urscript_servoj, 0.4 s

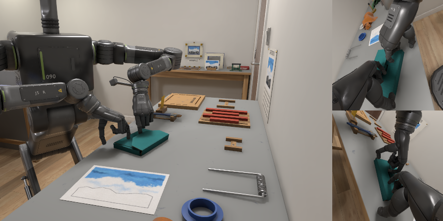R joints 79 24 -93 116 48 -51 33, 377 79 830, 9 7 -99, 38 92 10, 50, tips 15 3 124, 15 91 125, 6 44 75, -10 40 66, -21 39 59. L joints 84 64 -94 135 56 -65 50, 362 187 837, -15 8 -99, -88 45 17, 37, tips 15 -11 113, 15 -83 114, 6 -44 75, -10 -40 66, -21 -39 60. Torso joints 242. Base. Camera 1109 -301 1177, -73 62 -29, 64 77 0
servoj([1.3741, 0.4236, -1.6272, 2.0265, 0.8293, -0.8976, 0.5827]) # right
rq_move(123) # right
set_thumb([0.015, 0.003, 0.124]) # right
set_index([0.015, 0.091, 0.125]) # right
set_middle([0.006, 0.044, 0.075]) # right
set_ring([-0.010, 0.040, 0.066]) # right
set_little([-0.021, 0.039, 0.059]) # right
servoj([1.4649, 1.1215, -1.6452, 2.3475, 0.9745, -1.1268, 0.8691]) # left
rq_move(156) # left
set_thumb([0.015, -0.011, 0.113]) # left
set_index([0.015, -0.083, 0.114]) # left
set_middle([0.006, -0.044, 0.075]) # left
set_ring([-0.010, -0.040, 0.066]) # left
set_little([-0.021, -0.039, 0.060]) # left
set_torso([0.242])
set_base([0.000, 0.000, 0.0000])

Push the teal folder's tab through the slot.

servoj([1.3738, 0.4099, -1.6447, 2.0043, 0.8468, -0.9152, 0.5738]) # right
rq_move(163) # right
set_index([0.017, 0.082, 0.126]) # right
set_ring([-0.010, 0.039, 0.066]) # right
servoj([1.4942, 1.0544, -1.6441, 2.2722, 1.1037, -1.1976, 0.8214]) # left
rq_move(153) # left
set_index([0.014, -0.085, 0.115]) # left
